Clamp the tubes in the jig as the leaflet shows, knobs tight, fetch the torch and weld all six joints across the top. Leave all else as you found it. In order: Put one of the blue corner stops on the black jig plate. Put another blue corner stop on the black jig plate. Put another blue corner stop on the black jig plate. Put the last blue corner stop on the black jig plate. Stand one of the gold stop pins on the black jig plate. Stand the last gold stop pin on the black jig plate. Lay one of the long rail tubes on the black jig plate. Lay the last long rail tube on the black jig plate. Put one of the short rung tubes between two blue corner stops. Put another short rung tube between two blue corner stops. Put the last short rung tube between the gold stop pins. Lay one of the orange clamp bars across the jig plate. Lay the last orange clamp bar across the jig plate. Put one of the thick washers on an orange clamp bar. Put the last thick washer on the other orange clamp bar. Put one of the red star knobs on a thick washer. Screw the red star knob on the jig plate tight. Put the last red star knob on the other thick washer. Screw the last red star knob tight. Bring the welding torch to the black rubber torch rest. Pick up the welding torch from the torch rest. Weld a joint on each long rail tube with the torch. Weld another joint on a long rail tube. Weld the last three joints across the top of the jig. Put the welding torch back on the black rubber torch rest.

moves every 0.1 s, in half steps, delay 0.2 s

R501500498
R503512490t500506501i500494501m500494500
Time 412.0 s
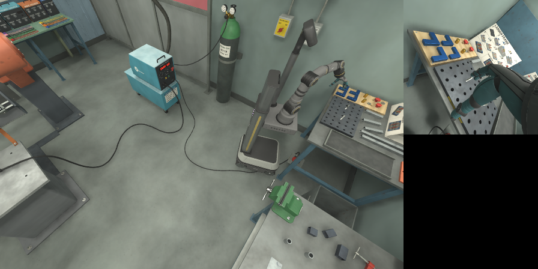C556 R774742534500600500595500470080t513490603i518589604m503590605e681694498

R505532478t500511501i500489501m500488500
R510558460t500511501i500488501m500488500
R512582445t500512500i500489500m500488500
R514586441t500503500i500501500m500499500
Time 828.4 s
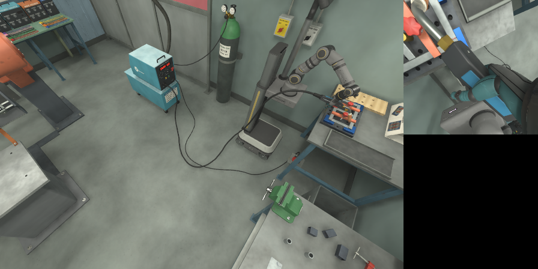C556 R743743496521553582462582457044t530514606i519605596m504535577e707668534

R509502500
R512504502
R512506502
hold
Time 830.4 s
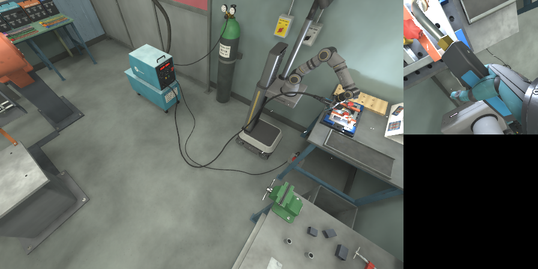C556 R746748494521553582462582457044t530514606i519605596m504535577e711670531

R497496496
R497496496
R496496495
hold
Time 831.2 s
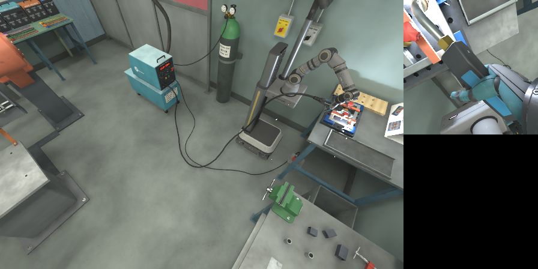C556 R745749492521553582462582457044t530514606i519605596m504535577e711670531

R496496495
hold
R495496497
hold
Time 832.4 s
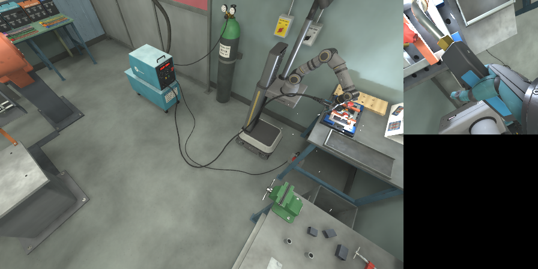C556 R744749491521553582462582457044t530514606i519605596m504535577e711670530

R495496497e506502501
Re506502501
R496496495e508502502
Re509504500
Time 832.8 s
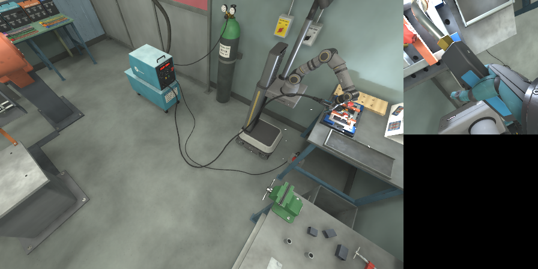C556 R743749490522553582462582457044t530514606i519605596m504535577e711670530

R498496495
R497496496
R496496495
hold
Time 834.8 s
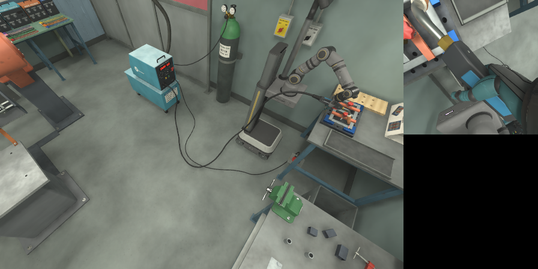C556 R740743492522553582462582457044t530514606i519605596m504535577e708668532

hold
Ri501508494
Ri502506495
Ri503506495
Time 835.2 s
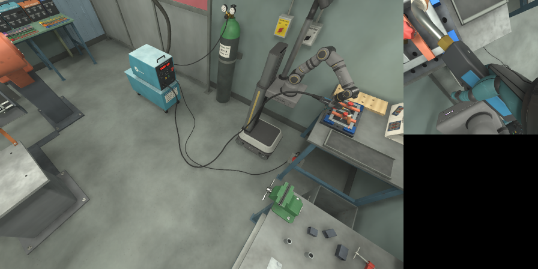C556 R740743492521553582462582457045t530514606i519607595m504535577e708668532

Ri503505495
Ri502508492
Ri501509490
Ri499506493
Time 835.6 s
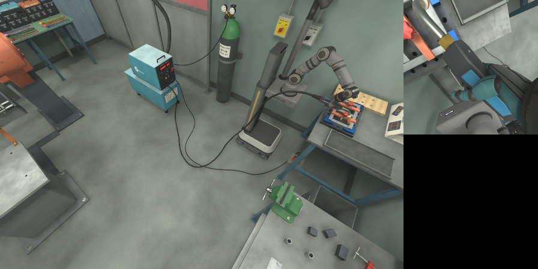C556 R740743492521553582462582457048t531515606i522617586m504536577e708668532

hold
hold
R508484514502496513500
R522474530500490513500
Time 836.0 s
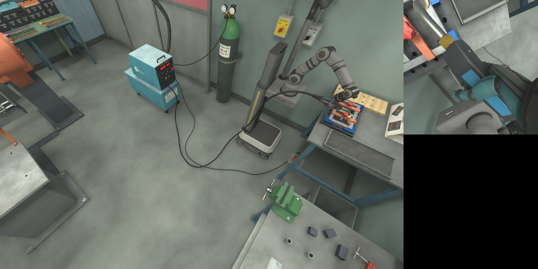C556 R740743492521553582462582457050t531515606i522622580m504536577e708668532

R545476559495476513500
R564490583491466516500
R578502600489458517500
R580510600487456516500
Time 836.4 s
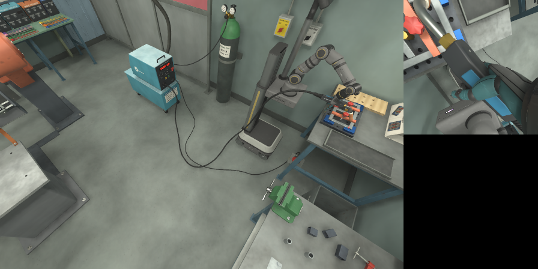C556 R744741497515556582465580452050t531516606i521622580m504536577e706667535

R563518580490466515500
R541526554494478515500
R521522528
R508514511
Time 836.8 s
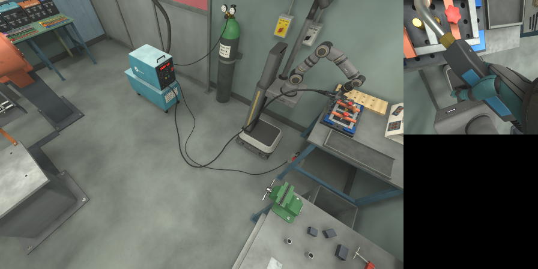C556 R755744511496563578476575438050t531516606i521622580m504536577e706666540

R501502503500500512500
R498498499
hold
hold
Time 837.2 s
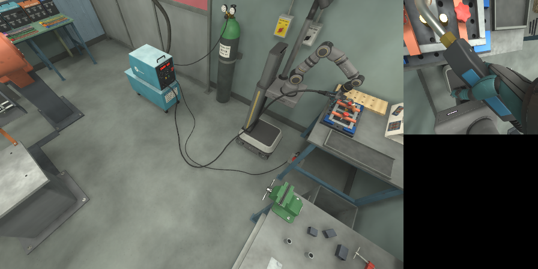C556 R756746513493564577477574437050t532516606i521622580m504536577e707666541

hold
hold
Ri500494507
Ri499489512
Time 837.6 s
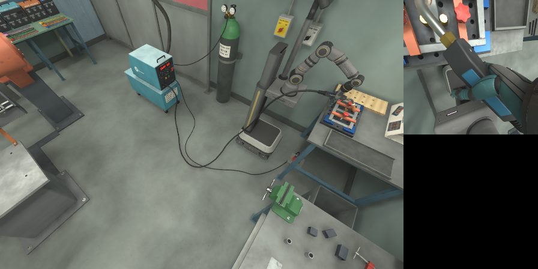C556 R756747513493564577478574436050t532516606i521622580m504536577e707666541

hold
Ri500495505
Ri500499501
Ri501501500
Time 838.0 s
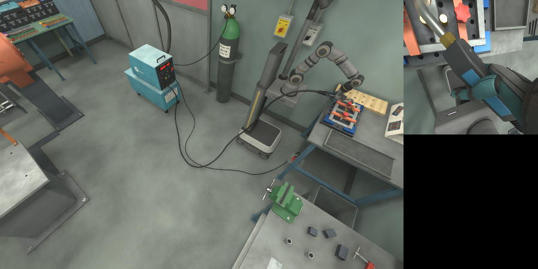C556 R756747513493564577478574436046t531516606i521614588m504536578e707666541

Rm500492490
hold
hold
Ri499490508
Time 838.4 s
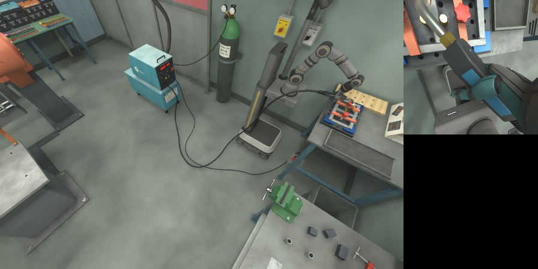C556 R756747513493564577478574436047t531516606i521616586m504536578e707666541

Ri499489509
Ri499491507
Ri500497502
Ri501500500
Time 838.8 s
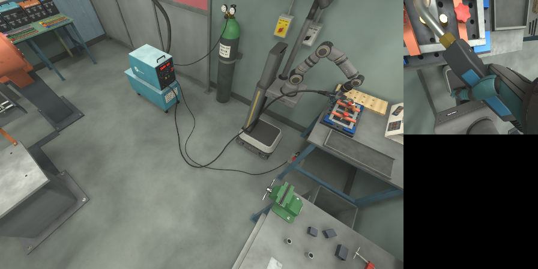C556 R756747513493564577478574436044t531516606i520609593m504536578e707666541

hold
hold
hold
hold
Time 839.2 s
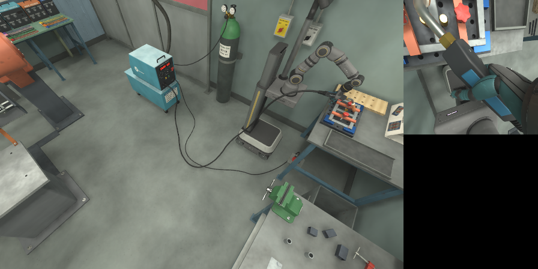C556 R756747513493564577478574436045t531515606i521611592m504536578e707666541

Ri498489508
Ri498488508
hold
Ri500494504
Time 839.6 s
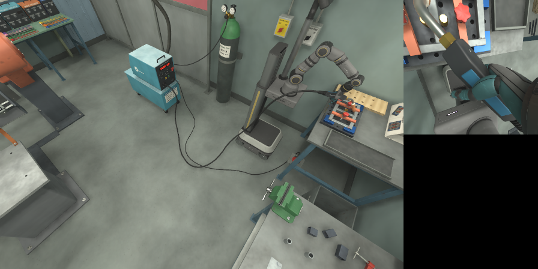C556 R756747513493564577478574436044t531515606i519607595m504536578e707666541

Ri501498502
hold
hold
hold
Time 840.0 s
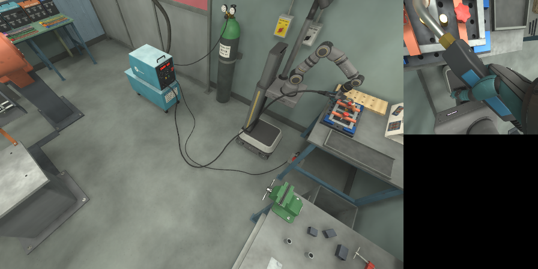C556 R756747513493564577478574436043t531515606i519606596m504536578e707666541

hold
R503502504
R506510506
R509516509
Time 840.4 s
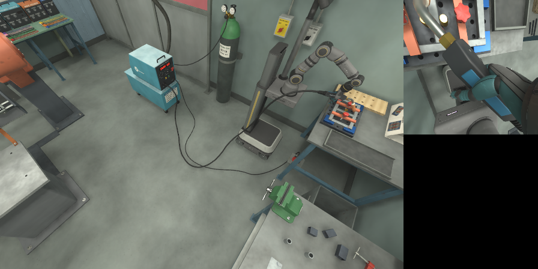C556 R756747513493564577478574436044t531514606i520606595m504536578e707666541

R509516509
R506510506
hold
R500500500
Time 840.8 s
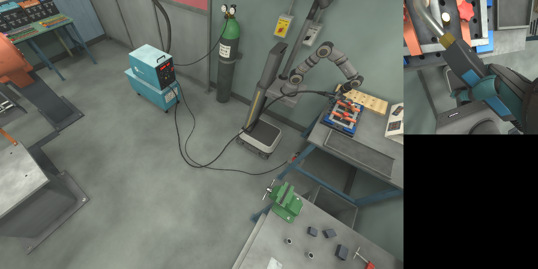C556 R758750515493564577477574437044t531514606i520606595m504536578e709667541

hold
R498496499
hold
hold
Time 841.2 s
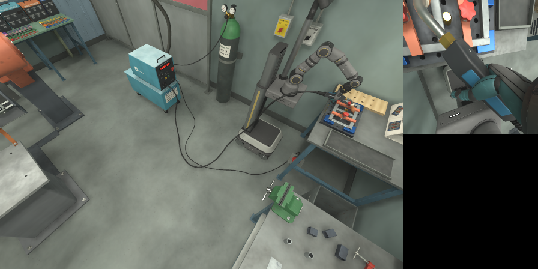C556 R758750515493564577478574436044t531514606i520606595m504536578e709667541

R501494503
R503496504
R510506499
R515516490
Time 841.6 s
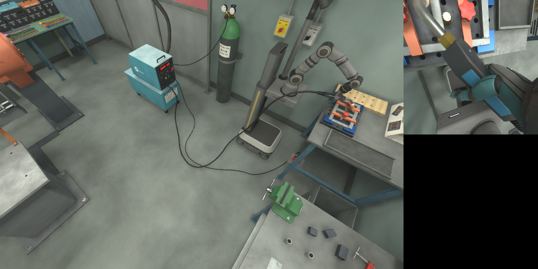C556 R758750515493564577478574436044t531514606i520606595m504536578e709667541

R512518486
R508512486
hold
R498500492
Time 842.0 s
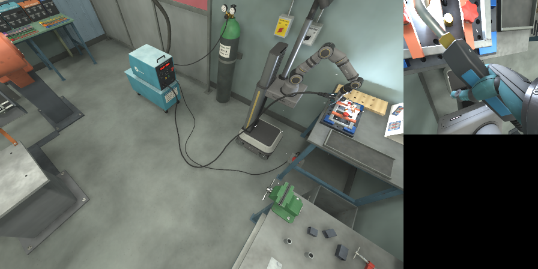C556 R760753514493564577477574437044t531514606i520606595m504536578e712668540

hold
R497496494
R496496495
R496494495
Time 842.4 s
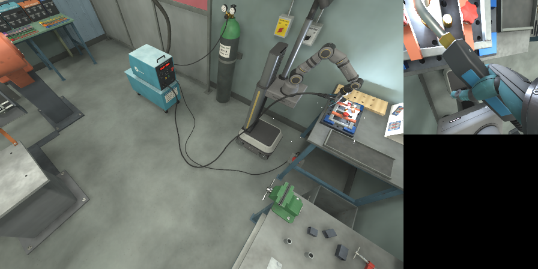C556 R760753513493564577477574437044t531514606i520606595m504536578e712668539

R496496495
R496496495
R496496495
R496496495
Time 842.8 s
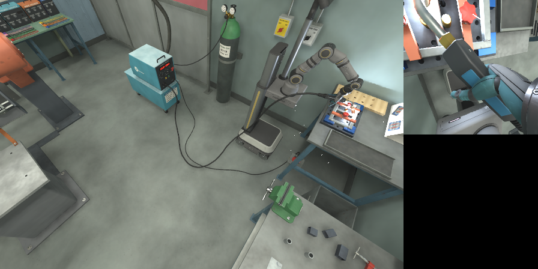C556 R759753513493564577477574436044t531514606i520606595m504536578e712668539

R496496495
R496496495
R497496494
R497494494
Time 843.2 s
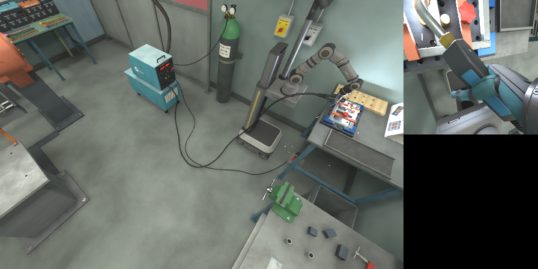C556 R759753512493564577477574436044t531514606i520606595m504536578e712668539

R497494494
R496494495
R496496495
R496496495
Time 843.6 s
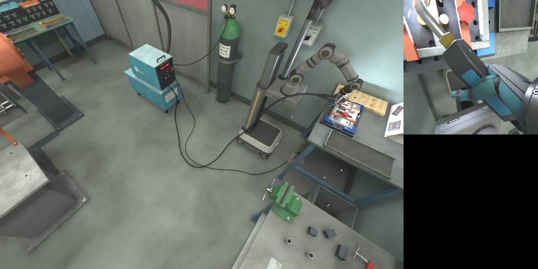C556 R759753512493564577477574436044t531514606i520606595m504536578e712668539

R496496495
R496496495
R496496495
R496496495
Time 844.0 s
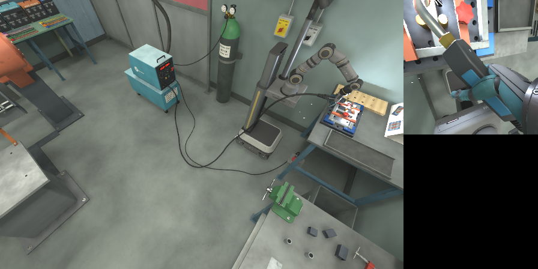C556 R758753511493564577477574436044t531514606i520606595m504536578e712668539

R496496495
R496496495
R497496494
R497496494
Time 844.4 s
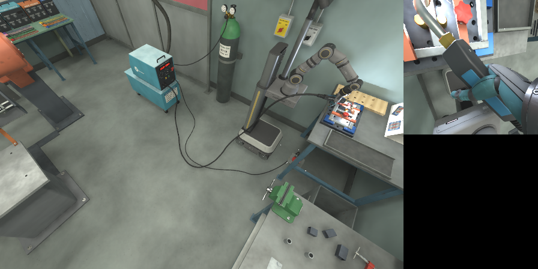C556 R758753511493564577477574436044t531514606i520606595m504536578e712668539

hold
R496496495
R496494495
R496494495
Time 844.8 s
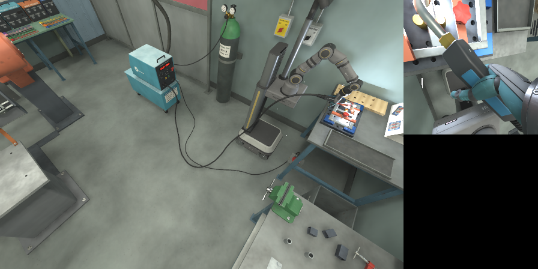C556 R757753510493564577477574437044t531514606i520606595m504536578e712668538

R496494495
R496496495
hold
R496494500
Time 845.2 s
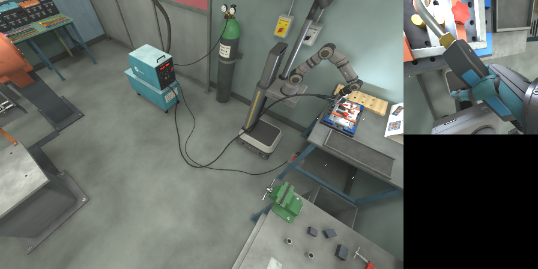C556 R757753509493564577477574436044t531514606i520606595m504536578e712668538

R488476509
R478460520
R478460520
hold
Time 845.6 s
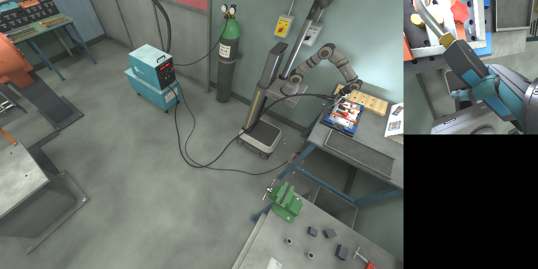C556 R756752510493564577477574436044t531514606i520606595m504536578e711668539

hold
hold
hold
hold
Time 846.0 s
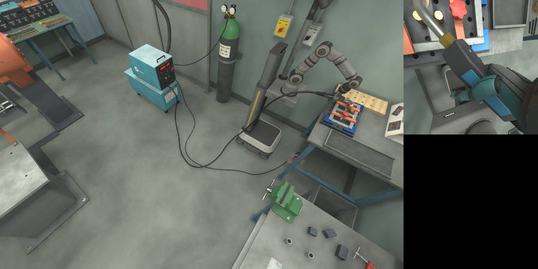C556 R754748512493564577477574436044t531514606i520606595m504536578e707666541

hold
hold
hold
hold
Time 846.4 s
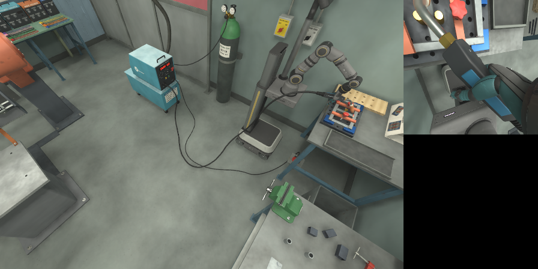C556 R754748512493564577477574436044t531514606i520606595m504536578e707666541

Ri501506495
Ri502507494
hold
Ri503506494
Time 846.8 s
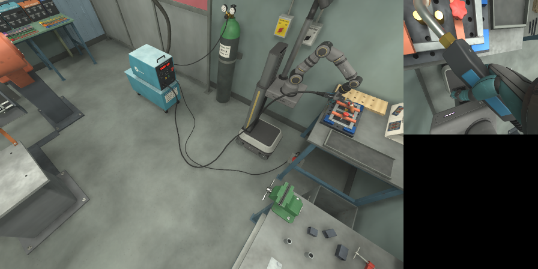C556 R754748512493564577477574436045t531515606i520610592m504536578e707666541

Ri503507492
Ri502507492
Rt500516499
hold
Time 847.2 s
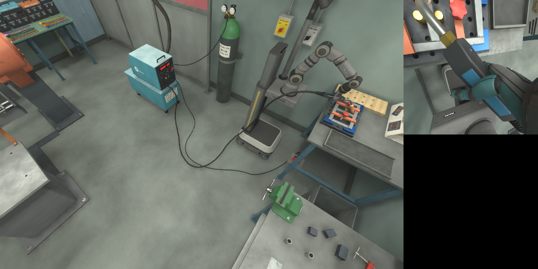C556 R754748512493564577477574436049t532516606i523620582m504536578e707666541

hold
hold
hold
R480492507507498513500
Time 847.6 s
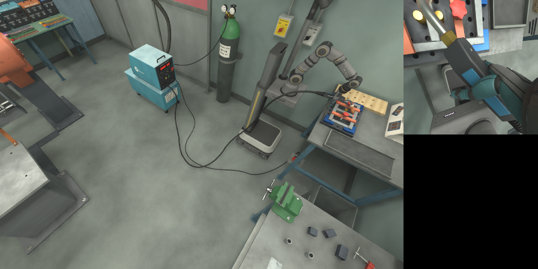C556 R754748512493564577477574436051t532515606i523622580m504536579e707666541

R461488517511496513500
R434482530517492514500
R415478538522490514500
R404476543524488515500
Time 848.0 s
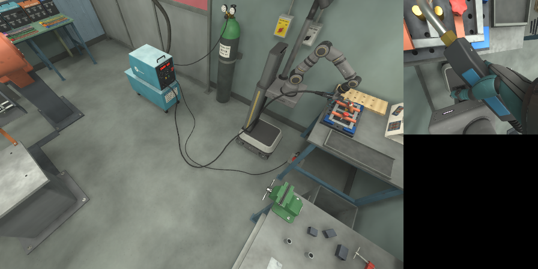C556 R749747514491561579479576438051t531515606i523622580m504536579e703665542

R404476543524488515500
R418478537521490516500
R436482529516492516500
R462488516
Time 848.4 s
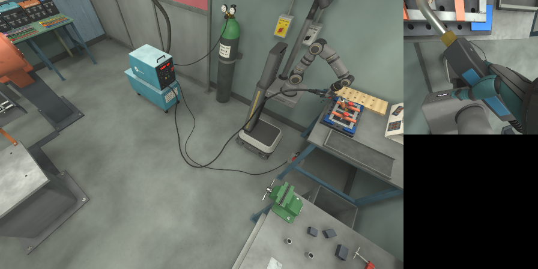C556 R735744521486552584482582446051t531515606i523622580m504536579e694663546

R480492507
hold
R498496499502500513500
hold
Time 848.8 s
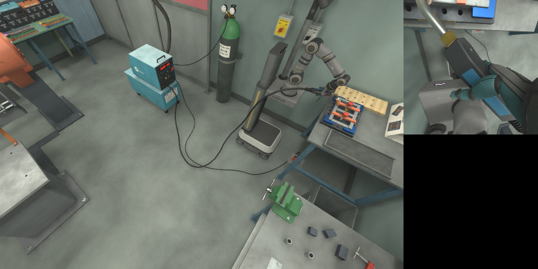C556 R730743524483549586482584448051t531515606i523622580m504536578e691663547

R499496497500500512500
hold
hold
R500496500498500512500
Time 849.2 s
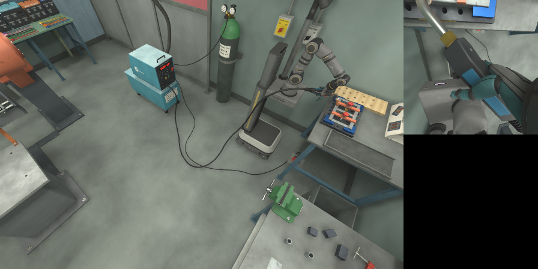C556 R730743524483549586483584449051t531515606i523622580m504536578e690663547

hold
hold
hold
hold
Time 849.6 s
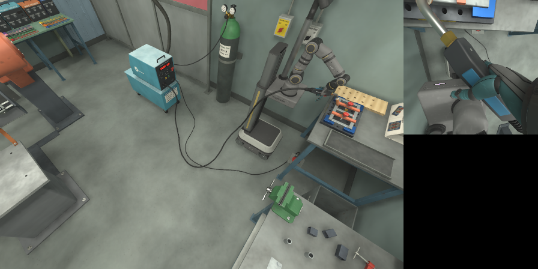C556 R730743524483550585483583448051t531515606i523622580m504536578e690663548

hold
hold
hold
Ri499496505
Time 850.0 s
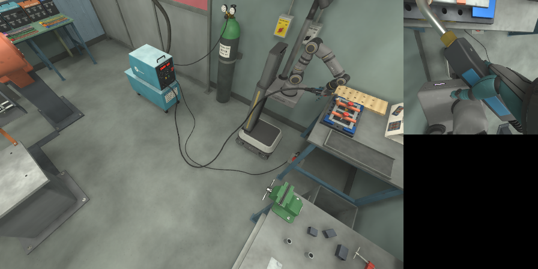C556 R730743524483550585483583448051t531515606i523622580m504536578e690663548

Ri498494507
Ri498495506
Ri499498502
Ri500501499
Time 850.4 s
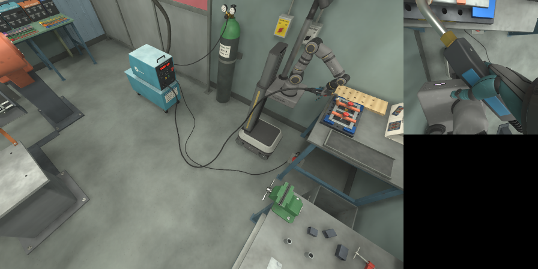C556 R730743524483550585483583448050t531515606i522618585m504536578e690663548

Ri501501499
Rt500517499
hold
hold
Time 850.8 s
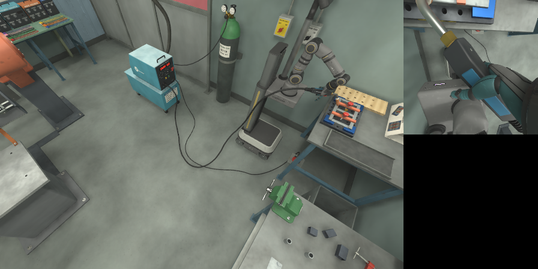C556 R730743524483550585483583448050t531515606i522619583m504536578e690663548

Ri498492508
Ri498493508
Ri499494506
Ri500498502
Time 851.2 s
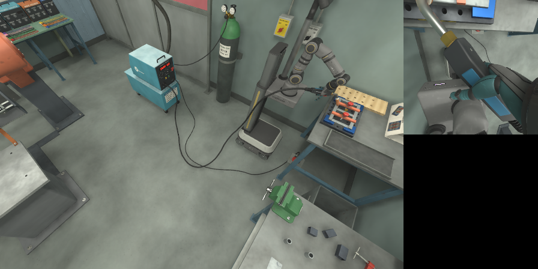C556 R730743524483550585483583448051t531513607i521617586m504536579e690663548

Ri501499501
hold
hold
hold
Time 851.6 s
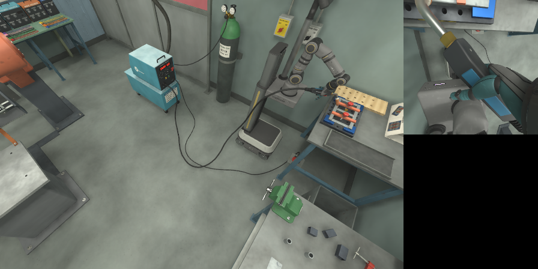C556 R730743524483550585483583448051t530512607i521616587m504536579e690663548

hold
hold
Ri499490509
Ri499489509
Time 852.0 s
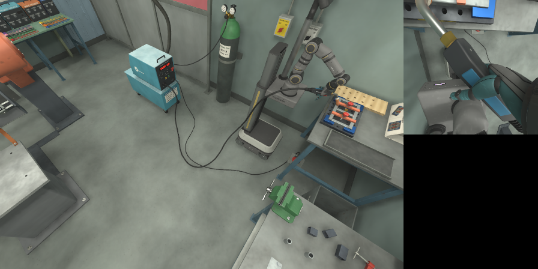C556 R730743524483550585483583448051t530512607i521616586m504536579e690663548

hold
Ri500496504
Ri500499501
hold
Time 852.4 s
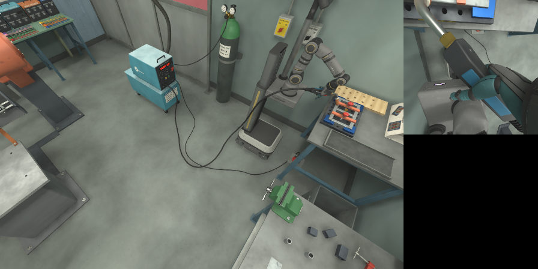C556 R730743524483550585483583448048t530512607i520610593m504536579e690663548

Ri501497502
hold
hold
hold
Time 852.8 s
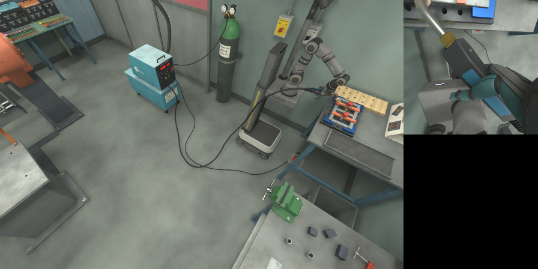C556 R730743524483550585483583448049t530512607i520612591m504536579e690663548

hold
R503502499
R507506504
R510510508
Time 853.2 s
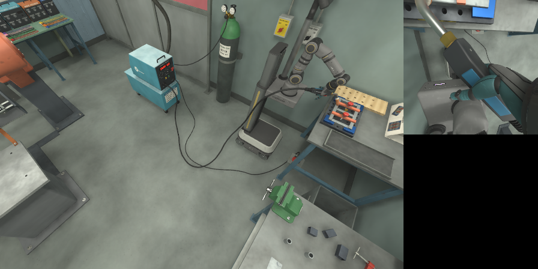C556 R730743524483550585483583448049t530512607i521611591m504536579e690663548

R511508508
R508506507
hold
hold
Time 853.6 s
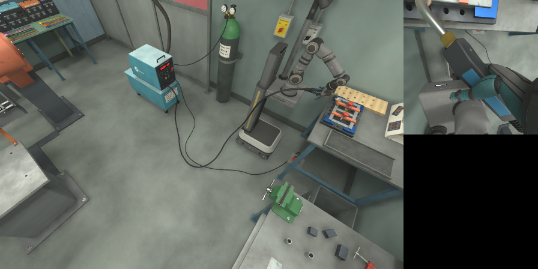C556 R731745525483550585483583448049t530512607i521611591m504536579e691663547

hold
hold
R502494501
R505496503
